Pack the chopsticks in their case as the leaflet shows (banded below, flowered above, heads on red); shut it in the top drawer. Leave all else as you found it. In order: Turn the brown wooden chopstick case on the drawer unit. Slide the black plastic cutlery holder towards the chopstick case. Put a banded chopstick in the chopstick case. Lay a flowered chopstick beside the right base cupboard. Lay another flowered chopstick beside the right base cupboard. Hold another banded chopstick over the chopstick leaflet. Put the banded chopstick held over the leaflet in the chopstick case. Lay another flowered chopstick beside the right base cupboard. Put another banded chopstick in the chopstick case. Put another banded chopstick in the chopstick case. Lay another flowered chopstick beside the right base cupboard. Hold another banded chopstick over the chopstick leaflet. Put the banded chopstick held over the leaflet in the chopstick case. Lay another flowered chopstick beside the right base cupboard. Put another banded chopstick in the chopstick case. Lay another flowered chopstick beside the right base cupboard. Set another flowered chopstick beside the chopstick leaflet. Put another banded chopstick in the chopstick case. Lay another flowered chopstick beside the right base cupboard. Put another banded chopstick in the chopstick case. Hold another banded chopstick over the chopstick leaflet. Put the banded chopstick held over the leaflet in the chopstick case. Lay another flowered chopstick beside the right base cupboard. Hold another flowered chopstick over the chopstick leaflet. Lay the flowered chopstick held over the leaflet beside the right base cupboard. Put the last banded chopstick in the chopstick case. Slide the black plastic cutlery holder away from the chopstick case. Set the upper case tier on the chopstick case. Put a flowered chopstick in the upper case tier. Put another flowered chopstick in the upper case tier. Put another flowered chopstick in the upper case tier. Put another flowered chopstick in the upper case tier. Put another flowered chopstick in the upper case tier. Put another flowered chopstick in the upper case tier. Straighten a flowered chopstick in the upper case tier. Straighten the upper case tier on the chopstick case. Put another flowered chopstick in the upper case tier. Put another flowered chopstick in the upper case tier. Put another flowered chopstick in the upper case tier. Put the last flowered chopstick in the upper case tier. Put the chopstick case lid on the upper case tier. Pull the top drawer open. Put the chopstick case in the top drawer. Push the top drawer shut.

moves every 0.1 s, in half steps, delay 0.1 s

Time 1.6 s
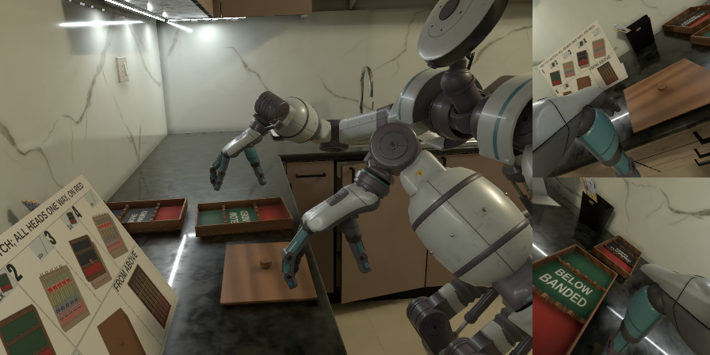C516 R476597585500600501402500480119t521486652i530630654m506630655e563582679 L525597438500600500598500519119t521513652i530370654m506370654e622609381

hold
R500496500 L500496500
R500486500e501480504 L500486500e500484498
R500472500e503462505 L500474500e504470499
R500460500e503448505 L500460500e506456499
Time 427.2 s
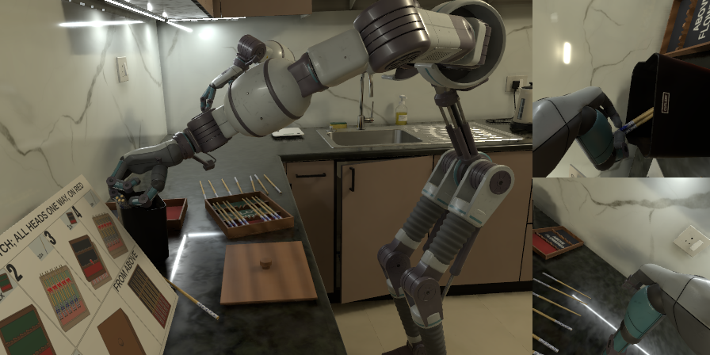C516 R460553674500600501402500482119t521486652i530630654m506630654e551531768 L420575481467567433594524477001t524457633i527426636m509445592e561494473

Li500501500
hold
L498502499
Lt500497500
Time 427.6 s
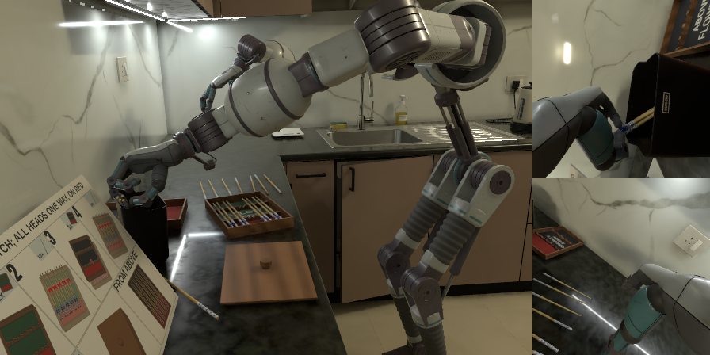C516 R460553674500600501402500482119t521486652i530630654m506630654e551531768 L421575481467567433594524477001t524457633i527426636m509445592e561494473

Lt500496500
Lt500496500
Lt500496500
Lt500497500
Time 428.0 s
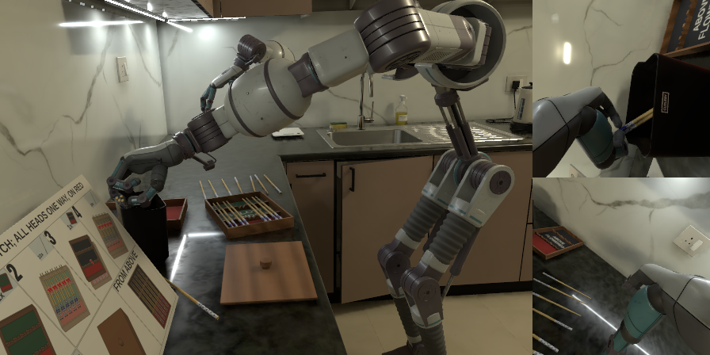C516 R460553674500600501402500482119t521486652i530630654m506630654e551531768 L420575481467567433594524477000t524453633i527426636m509445592e561494473

Lt500497500
Lt500497500
Lt500502500i500501499
Lt501500499i501503498m500500499
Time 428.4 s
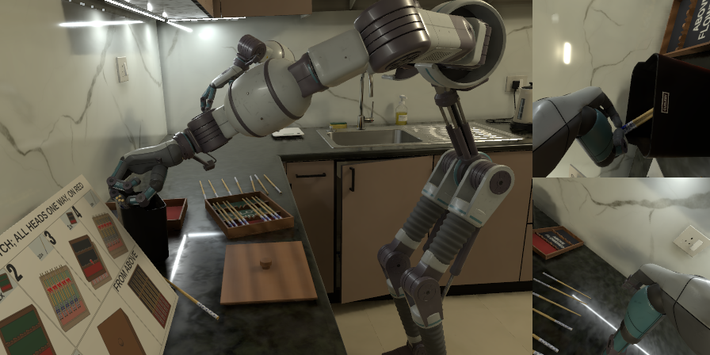C516 R460553674500600501402500482119t521486652i530630654m506630654e551531768 L420575481467567433594524477000t524450633i527427636m509445592e561494473

Lt501500499i501504498m500501496
Lt501498499
Lm500500496
Lm500500496
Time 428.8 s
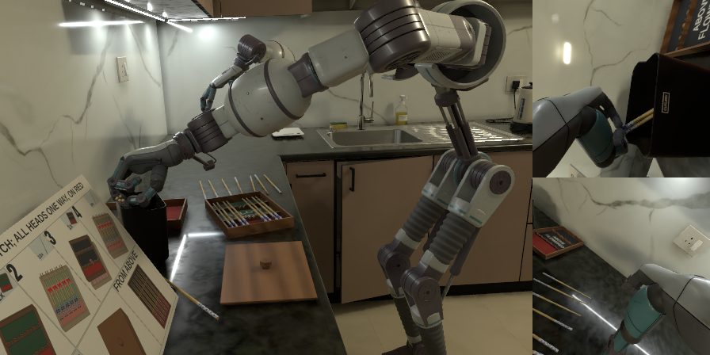C516 R460553674500600501402500482119t521486652i530630654m506630654e551531768 L420575481467567433594524477000t525451632i527429634m509446589e561494473

Lm500500496
Lm500500496
Lm500500496
L500498500
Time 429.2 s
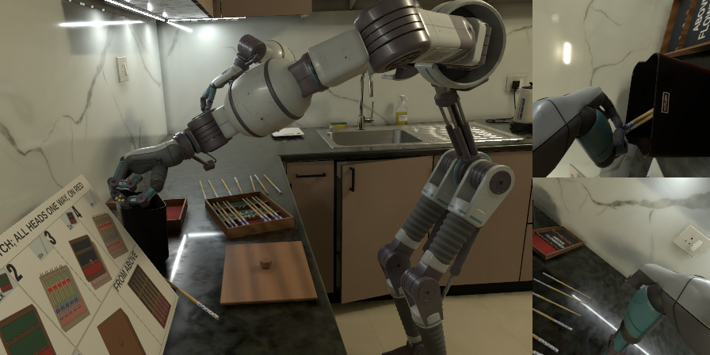C516 R460553674500600501402500482119t521486652i530630654m506630654e551531768 L420575481467567433594524477000t525451632i527429634m509446584e561494473

L504494500500498500500m500499497
L511492502500492500500
L517494504500486500500
L520496506500482500500
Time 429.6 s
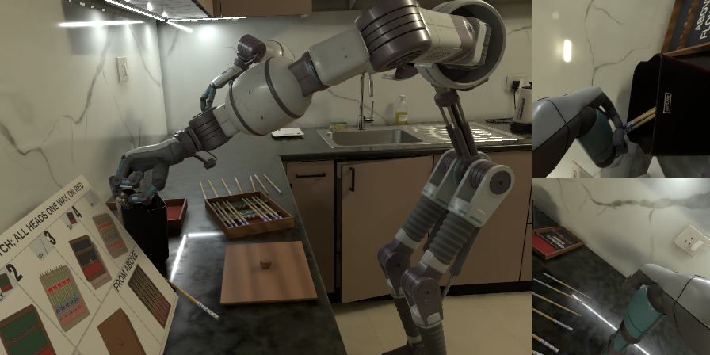C516 R460553674500600501402500482119t521486652i530630654m506630654e551531768 L422574481469567432595524480000t525451632i527429634m509445581e561493473

L524496506500480500500
L524496506500478500500e489492510
L524498506500478500500
L523496505498480499500
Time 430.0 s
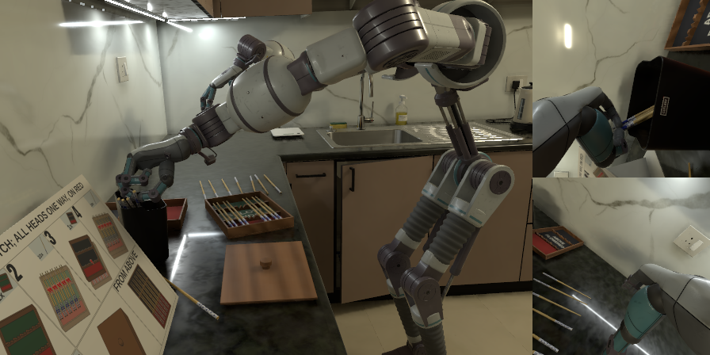C516 R460553674500600501402500482119t521486652i530630654m506630654e551531768 L427573482479567429597525494000t525451632i527429634m509445581e560493474

L524498504498480499500
L521496504500480500500
hold
L503500502
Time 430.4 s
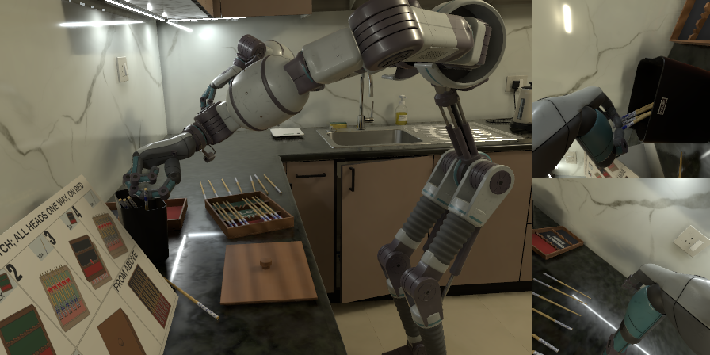C516 R460553674500600501402500482119t521486652i530630654m506630654e551531768 L433573482488567427597525507000t525451632i527429634m509445581e558493475

hold
hold
Lt500499500
Lt500499500i500501500
Lt500501500i500499500
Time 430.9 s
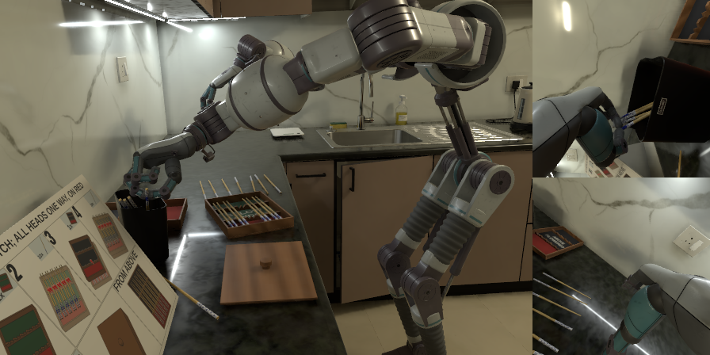C516 R460553674500600501402500482119t521486652i530630654m506630654e551530768 L433573483489567427597524507000t525451632i527429634m509445581e558493476

hold
Lt500502500i500498500
Lt500505500i500497500m500500503
Lt500506501m500501507
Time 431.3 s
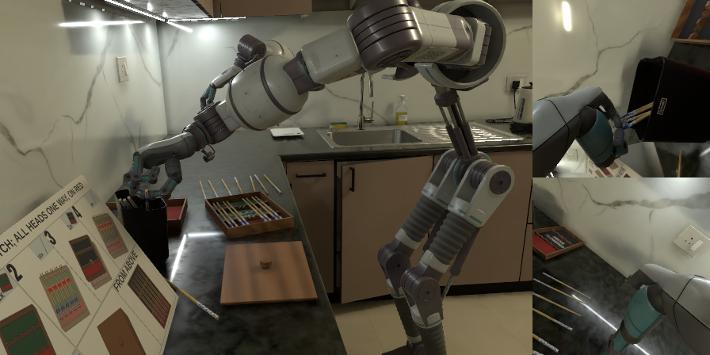C516 R460553674500600501402500482119t521486652i530630654m506630654e551530768 L433573483489567426597524507000t525452632i527428634m509445581e558493476

Li499498501m500501509
L501498503m500500507
L502490511m500500505
L502482518t500501500m500500503
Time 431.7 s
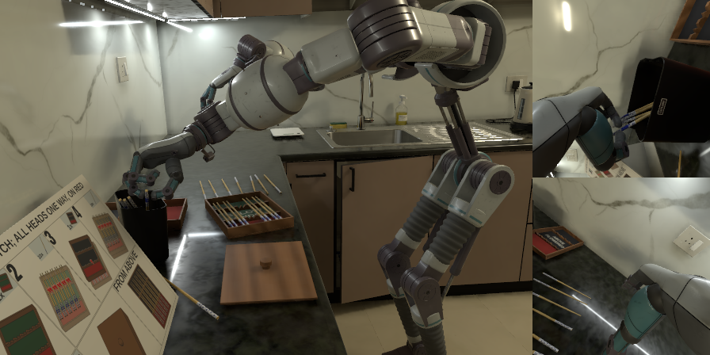C516 R460553674500600501402500482119t521486652i530630654m506630654e551530768 L433573483489567426597524507001t525457633i527425635m509446590e558493476

L502478523e493482507
L502478523m500500501e493482507
L502480523
L502482518
